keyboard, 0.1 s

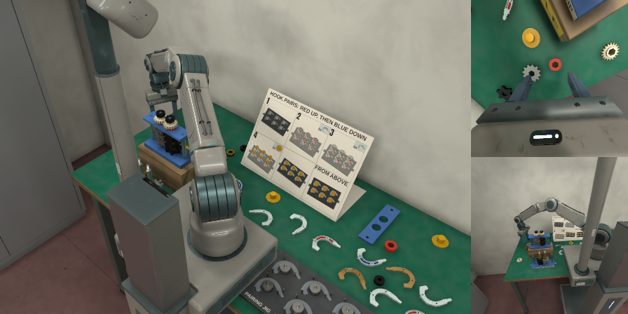R -277 1031 1414, 4 99 -11, -92 -1 -38, 70. Base. Camera 1971, -1 66 75, 100 1 0

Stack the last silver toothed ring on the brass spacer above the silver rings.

> d12 f12 w10 i1 e1 j1
